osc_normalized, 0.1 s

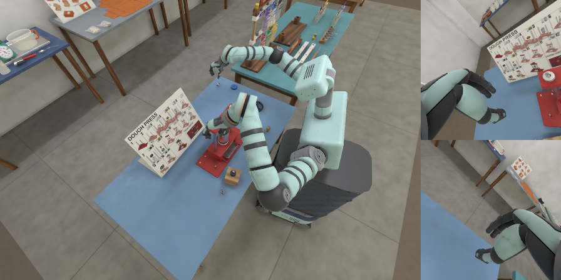R 714 -203 226, 0 0 -100, 95 -32 0, 34, tips 13 16 105, 18 63 105, 4 62 105. L 498 310 382, 0 0 -100, -93 -37 0, 33, tips 12 -17 104, 17 -62 105, 4 -62 105. Base. Camera 314 714 1019, 25 -49 -83, -92 -39 -5

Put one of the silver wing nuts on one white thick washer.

[0.031, -0.103, -0.087, 0.000, 0.000, 0.000, 0.16, 0.000, 0.000, 0.000, 0.000, 0.000, 0.000, 0.000, 0.000, 0.000, 0.000, 0.000, 0.000, 0.000, 0.000, 0.000, 0.17, 0.000, 0.000, 0.000, 0.000, 0.000, 0.000, 0.000, 0.000, 0.000, 0.000, 0.000, 0.000]
